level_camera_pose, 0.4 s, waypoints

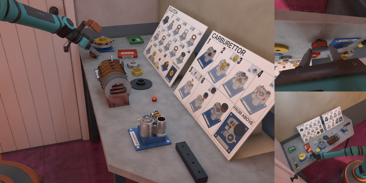R -242 545 1387, 55 73 40, -59 0 81, 56. Camera 581, 0 50 87, 100 0 0
R440636597555573540441500581056

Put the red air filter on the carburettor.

R440633597555573540441500581039
